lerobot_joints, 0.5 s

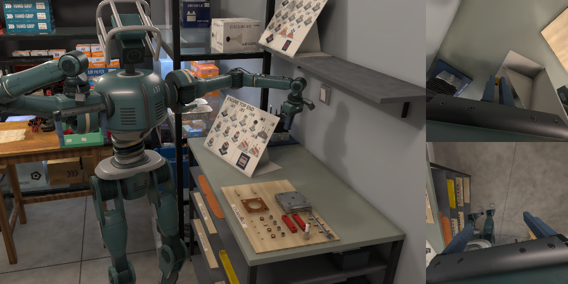R joints 137 62 -103 108 -60 110 -132, 360 -298 418, 0 0 -100, 0 -100 0, 110. L joints 90 102 -89 74 88 -100 -19, 227 685 197, -16 -4 -99, 16 -99 2, 11. Torso joints 482. Base. Camera 1400 -588 842, -75 54 -40, 58 82 1
{"right_j1.pos": 137.2, "right_j2.pos": 62.4, "right_j3.pos": -103.3, "right_j4.pos": 107.9, "right_j5.pos": -59.8, "right_j6.pos": 110.4, "right_j7.pos": -131.5, "right_grip.pos": 100, "left_j1.pos": 90.0, "left_j2.pos": 102.1, "left_j3.pos": -88.9, "left_j4.pos": 74.1, "left_j5.pos": 87.7, "left_j6.pos": -100.4, "left_j7.pos": -19.0, "left_grip.pos": 10, "t1.pos": 481.9, "forward.pos": 0.0, "left.pos": 0.0, "turn_left.pos": 0.0}

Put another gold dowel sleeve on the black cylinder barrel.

{"right_j1.pos": 137.2, "right_j2.pos": 62.4, "right_j3.pos": -103.3, "right_j4.pos": 107.9, "right_j5.pos": -59.9, "right_j6.pos": 110.4, "right_j7.pos": -131.5, "right_grip.pos": 100, "left_j1.pos": 86.2, "left_j2.pos": 121.6, "left_j3.pos": -85.4, "left_j4.pos": 83.0, "left_j5.pos": 78.5, "left_j6.pos": -97.7, "left_j7.pos": -59.2, "left_grip.pos": 8, "t1.pos": 481.9, "forward.pos": 0.0, "left.pos": 0.0, "turn_left.pos": 0.0}
